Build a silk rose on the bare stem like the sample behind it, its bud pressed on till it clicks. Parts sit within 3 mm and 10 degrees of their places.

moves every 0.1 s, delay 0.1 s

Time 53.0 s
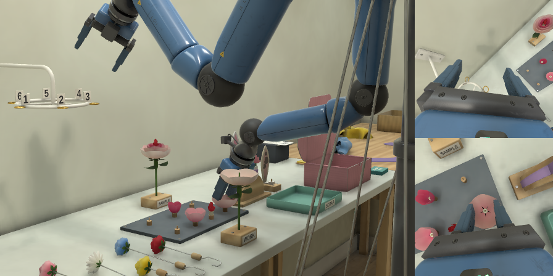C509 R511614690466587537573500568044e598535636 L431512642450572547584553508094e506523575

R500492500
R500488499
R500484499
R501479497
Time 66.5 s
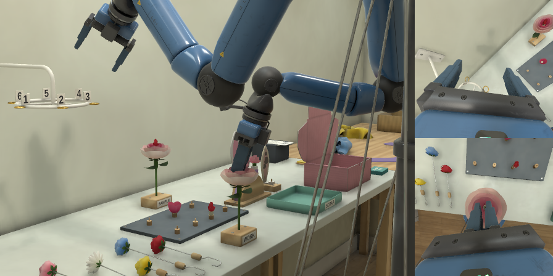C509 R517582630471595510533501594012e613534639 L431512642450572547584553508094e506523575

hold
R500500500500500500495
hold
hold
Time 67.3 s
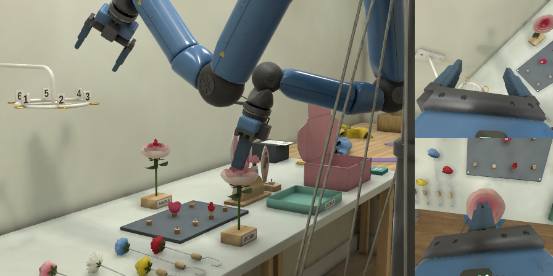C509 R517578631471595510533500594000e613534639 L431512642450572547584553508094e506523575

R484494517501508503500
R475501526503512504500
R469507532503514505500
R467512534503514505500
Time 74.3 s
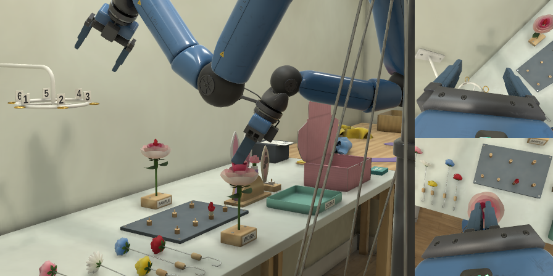C509 R517577631451587510520500598011e624531642 L431512642450572547584553508094e506523575

R500507500
R500505500
R500503500
R500502500
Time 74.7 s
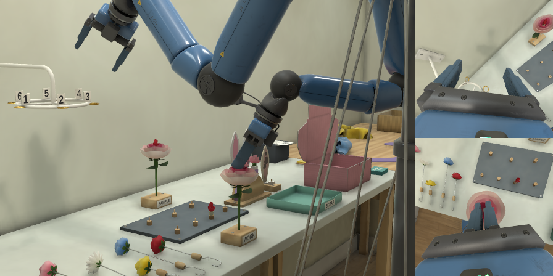C509 R517579631451587510520500598011e624531642 L431512642450572547584553508094e506523575

hold
hold
R500501500500500500495
hold
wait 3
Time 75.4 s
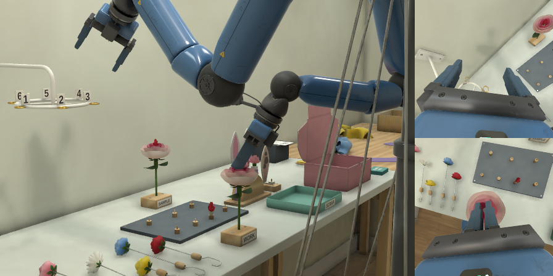C509 R517580631451586510520500598011e624531642 L431512642450572547584553508094e506523575

R500500500500500500505
hold
hold
hold
hold
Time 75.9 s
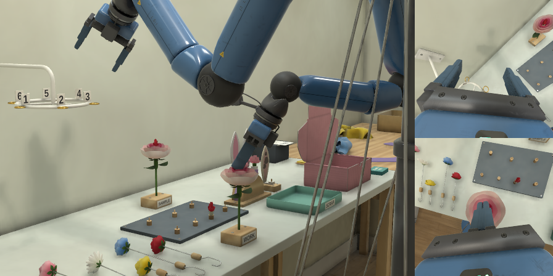C509 R517580631451587510520500598003e624531642 L431512642450572547584553508094e506523575

hold
hold
R500493500
R500487500500500500533
R499486504500501500500
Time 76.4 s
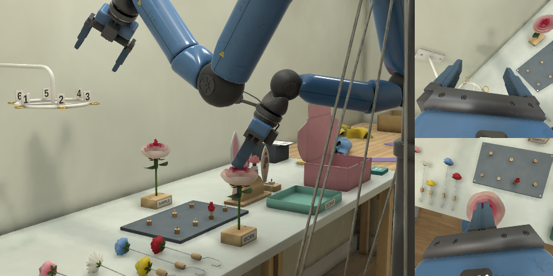C509 R517578631451587510520500598003e624531642 L431512642450572547584553508094e506523575

R496489510500503499500
R490496523500508499500
R484504534500512499500
R483513539500513499500
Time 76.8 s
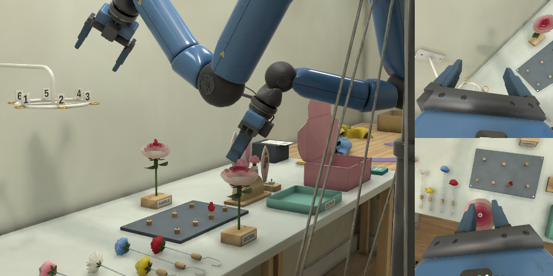C509 R514575638453587514528500596036e622532640 L431512642450572547584553508094e506523575

R483520539500512499500
R484526537500511499500
R485530535500510500500
R486532533500509500500
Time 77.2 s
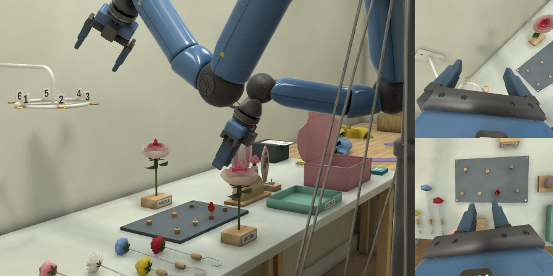C509 R507585655457588521545500589036e613534635 L431512642450572547584553508094e506523575

R487532531500509499500
R489530527500508499500
R491528522501507500500
R494522514501504500500
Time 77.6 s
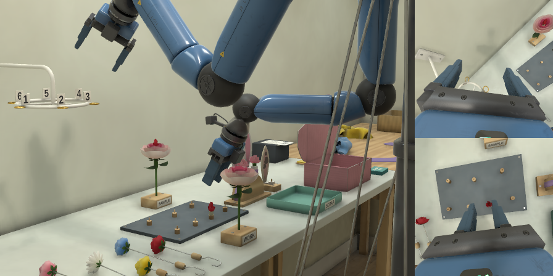C509 R501598668461589526556500583036e602535635 L431512642450572547584553508094e506523575

R497515506
R500509502
R500505500
hold
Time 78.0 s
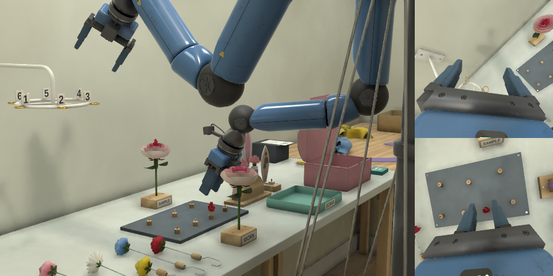C509 R500605671462588527558500582036e598535636 L431512642450572547584553508094e506523575

hold
hold
hold
R501506500500500500494
R501511500
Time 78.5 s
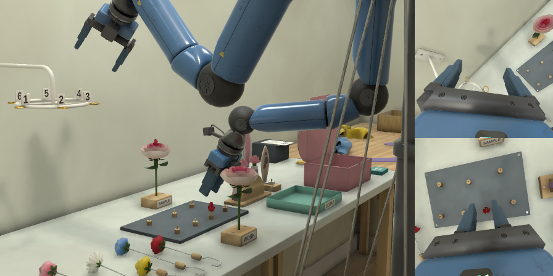C509 R500605671462588527558500582036e598535636 L431512642450572547584553508094e506523575

R501513500
R500512500
R500510500
R500507500
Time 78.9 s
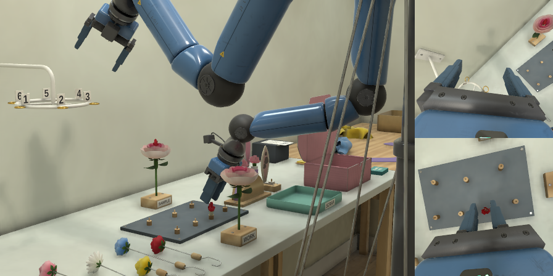C509 R500611671462588527558500582030e597535636 L431512642450572547584553508094e506523575

R501505500
R501503500500500500484
R500501500
R499501500
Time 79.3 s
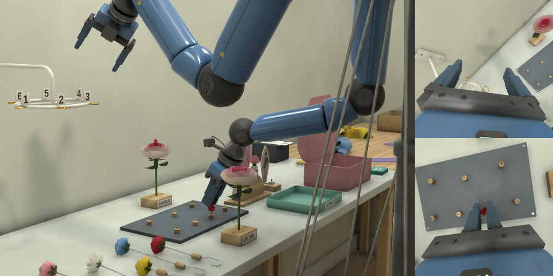C509 R500613671462588527558500582017e596535636 L431512642450572547584553508094e506523575

hold
hold
R500499499
R500497499
R500493500
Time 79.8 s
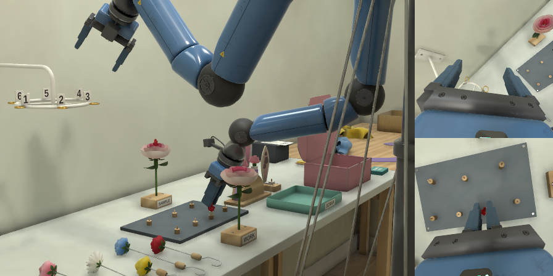C509 R500613671462588527558500582016e596535636 L431512642450572547584553508094e506523575

R500488500
R501484499
R501479498
R503470493500498500500
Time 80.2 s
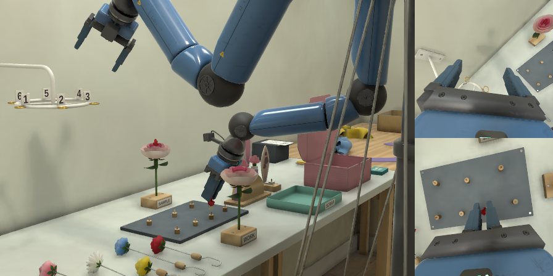C509 R500608671462588527558500582016e598535636 L431512642450572547584553508094e506523575

R505461488500497500500
R506457485500496500500
R507456483500496500500
R508457480500495500500
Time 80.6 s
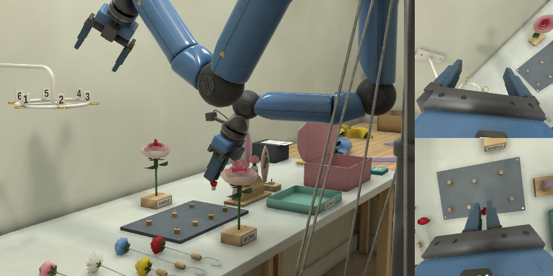C509 R502592666461588526554500584016e603535635 L431512642450572547584553508094e506523575

R509458477500494500500
R512463472499492500500
R514470466499489500500
R516480460500487500500
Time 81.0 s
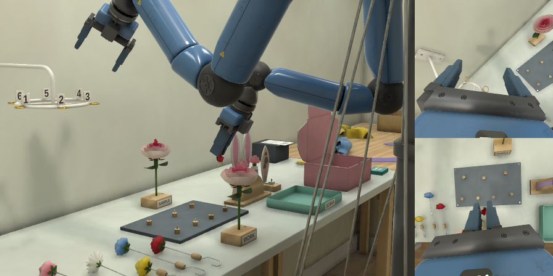C509 R506574656458588522546500589016e610534635 L431512642450572547584553508094e506523575

R518491457500485499500
R516499460500485499500
R513504467500487500500
R509508477499492500500
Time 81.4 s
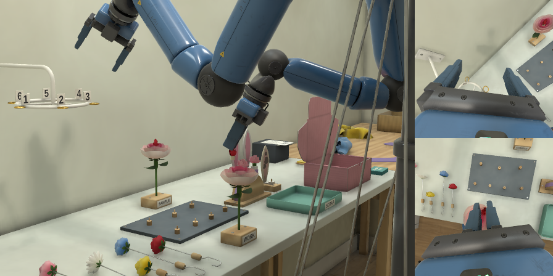C509 R513568638455588513526499597016e618533638 L431512642450572547584553508094e506523575

R506510487
R503508494
R501505497
hold
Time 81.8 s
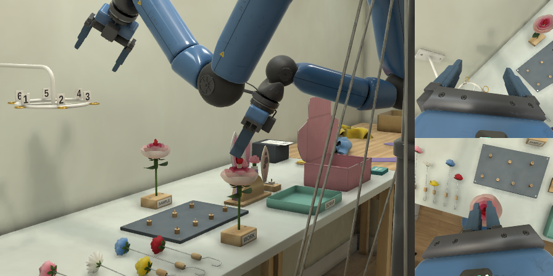C509 R516572631454588509519500598016e621532641 L431512642450572547584553508094e506523575

R500501499
hold
hold
R500501500
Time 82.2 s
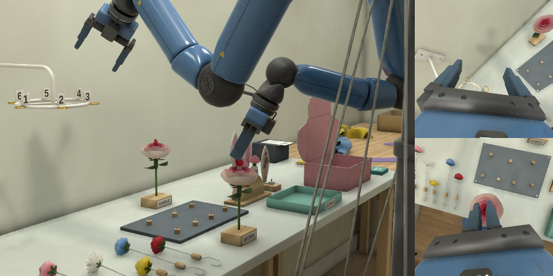C509 R516573631454589509519500598016e621532641 L431512642450572547584553508094e506523575

R500503501
R501505501
R501505500
R500505500
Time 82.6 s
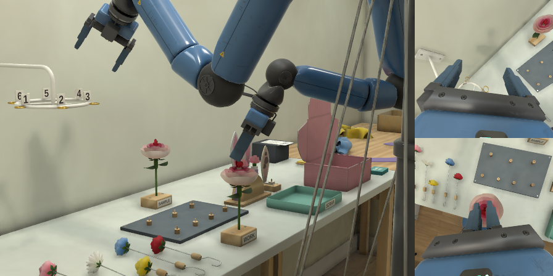C509 R516574631454589509519500598016e621532641 L431512642450572547584553508094e506523575

R500505500
R500504500
R500503500
R500502500
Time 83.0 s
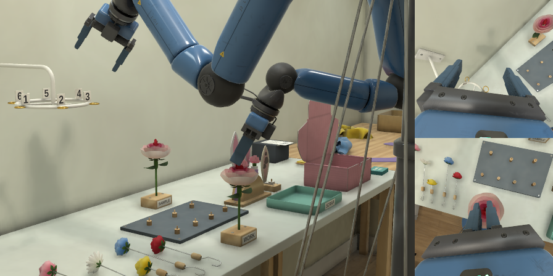C509 R516576631454589509519500598016e621532641 L431512642450572547584553508094e506523575

hold
hold
R500500500501500500508
hold
hold
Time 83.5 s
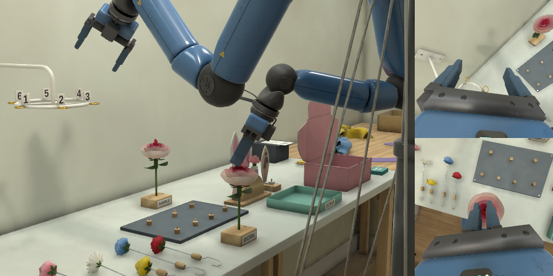C509 R516577631454588509519500598016e621532641 L431512642450572547584553508094e506523575

hold
hold
hold
hold
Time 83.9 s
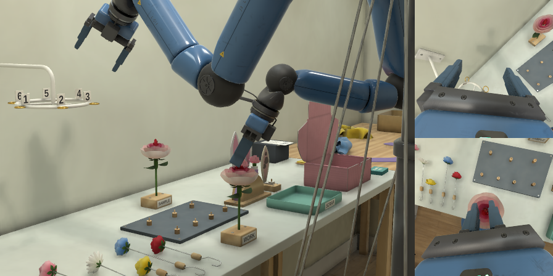C509 R516577631454588509519500598024e621532641 L431512642450572547584553508094e506523575

R500495499
R500490500
R499490500
R499492500
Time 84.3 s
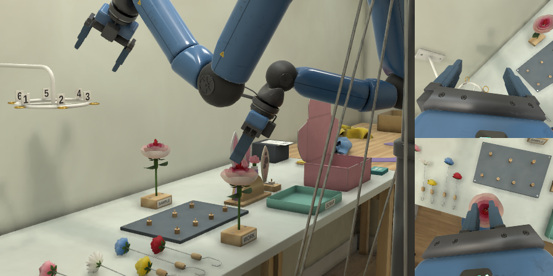C509 R516574631454588509519500598024e621532641 L431512642450572547584553508094e506523575

R500495500
hold
hold
R500500500500500500482
hold
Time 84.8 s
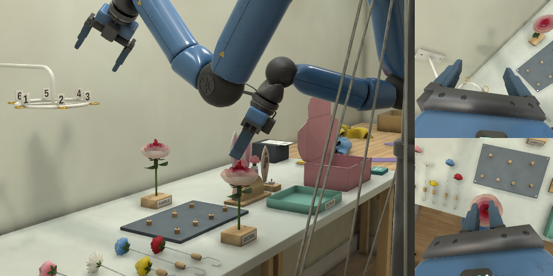C509 R516572631454588509519500598024e620532641 L431512642450572547584553508094e506523575

hold
hold
hold
hold
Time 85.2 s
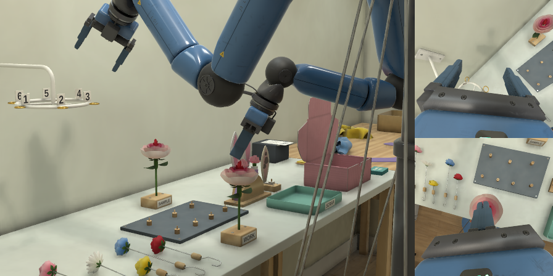C509 R516572631454588509519500598001e620532641 L431512642450572547584553508094e506523575

hold
R500502499
R500504499
R499504500
R499504501
R500505500
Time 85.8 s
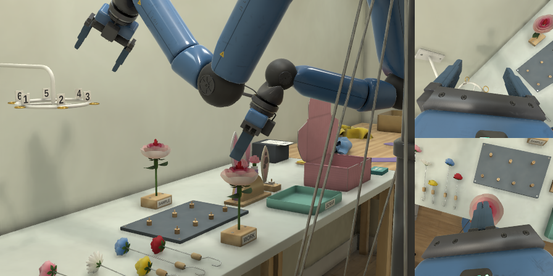C509 R516574631454588509519500598001e620532641 L431512642450572547584553508094e506523575

R500507500
R499509500
R499511501
R499513501
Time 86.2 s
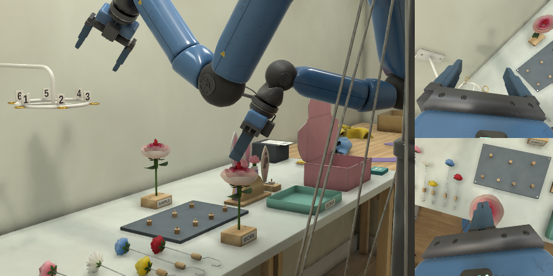C509 R516574631454588510519500598001e620532641 L431512642450572547584553508094e506523575

R498514501
R498515501
R499514501
R499510501
R500505500
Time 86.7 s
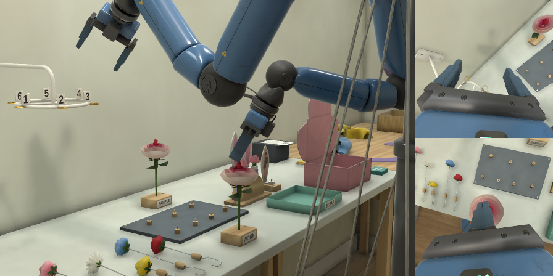C509 R516574631453588510519500598001e620532641 L432512641449572547584553508094e506523575

R501500500499500499500
R502496500499500500525
R501495500
hold
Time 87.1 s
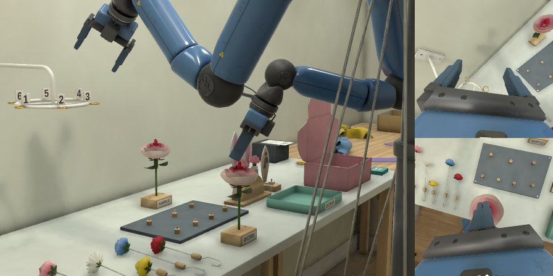C509 R516573631454588509519500598001e621532641 L431512642450572547584553508094e506523575

hold
R500499500
hold
hold
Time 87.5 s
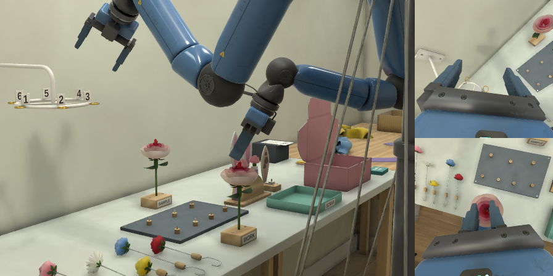C509 R516573631454588509519500598026e621532641 L431512642450572547584553508094e506523575

hold
hold
hold
hold
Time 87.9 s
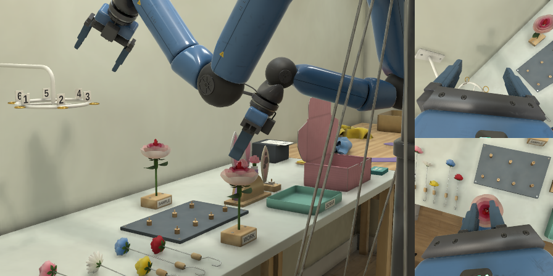C509 R516573631454588509519500598026e621532641 L431512642450572547584553508094e506523575

R501501500
R501505500
R501508500
R501509499
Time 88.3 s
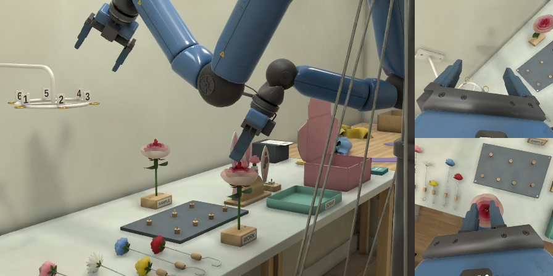C509 R516574631454588509519500598026e621532641 L431512642450572547584553508094e506523575

R501507499
R501504500
hold
R500500500
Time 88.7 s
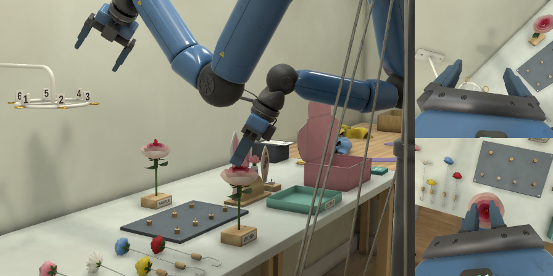C509 R516577631454588509519500598026e622532641 L431512642450572547584553508094e506523575

R500500500500500500490
hold
hold
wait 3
R500499499500500500497
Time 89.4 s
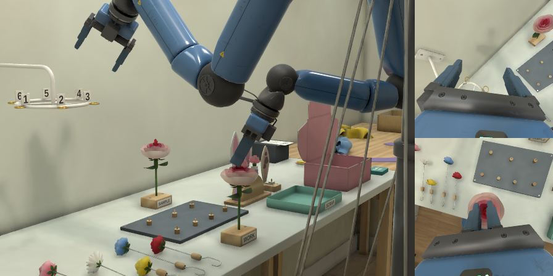C509 R516577631454588509519500598017e622532641 L431512642450572547584553508094e506523575

hold
R500499499500500500492
hold
hold
R500499500500500500503
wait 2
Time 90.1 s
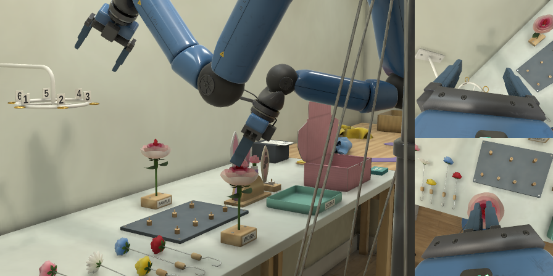C509 R516577631454588509519500598013e621532641 L431512642450572547584553508094e506523575

hold
hold
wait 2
R500499499
R500498499
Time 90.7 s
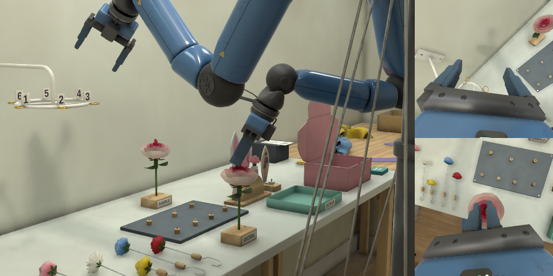C509 R516576631454588509519500598017e621532641 L431512642450572547584553508094e506523575

R500496499
R501493499
R501490499
R503488499
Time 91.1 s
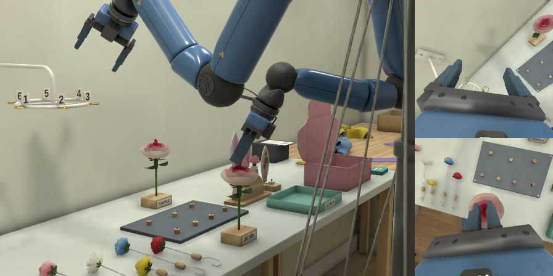C509 R516575631454588509519500598017e621532641 L431512642450572547584553508094e506523575

R508489498
R513491498
R513494498
R510496499
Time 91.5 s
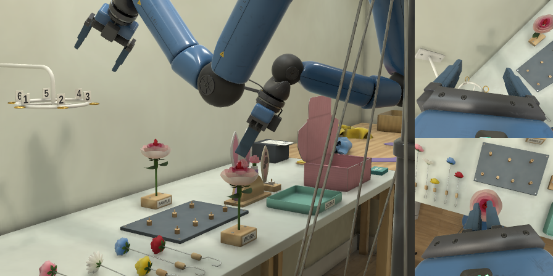C509 R520570630454588509520500598016e624531642 L431512642450572547584553508094e506523575

R506498500
hold
hold
hold
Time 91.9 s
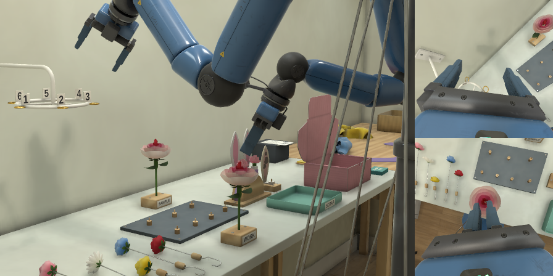C509 R522569630454588509519500598016e626530643 L431512642450572547584553508094e506523575

R504498507500503500540
R510496515500507500540
R517494524500511500540
R520492531500513500540
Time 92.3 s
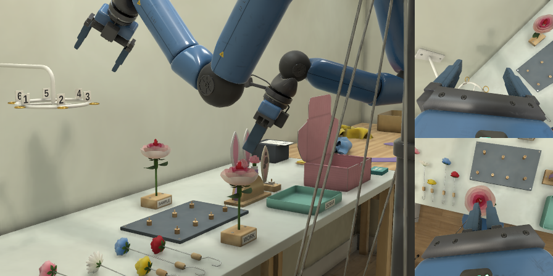C509 R525568634455588512527500596016e628530643 L431512642450572547584553508094e506523575

R521491532500514500540
R520492530501513500540
R515494523501510500500
R509496515500507500500
